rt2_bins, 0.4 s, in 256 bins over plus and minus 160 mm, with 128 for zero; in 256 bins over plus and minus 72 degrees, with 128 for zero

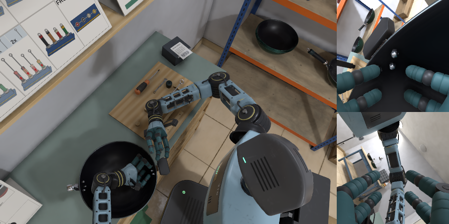R 337 -47 237, -43 85 29, 49 -5 87, 36, tips 19 -26 131, 19 26 131, -19 26 131, -19 -26 131. L 361 -24 59, -60 -66 -45, -17 65 -74, 30, tips 19 23 109, 19 -23 109, -19 -23 109, -19 23 109. Base. Camera 275 225 1090, 9 -46 -88, -93 -36 9

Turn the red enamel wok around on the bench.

0 141 119 121 117 89 141 173 128 128 128 128 128 128 128 128 128 128 128 128 140 135 135 131 127 126 190 128 128 128 128 126 128 128 128 128 128 128 128 128 128 128
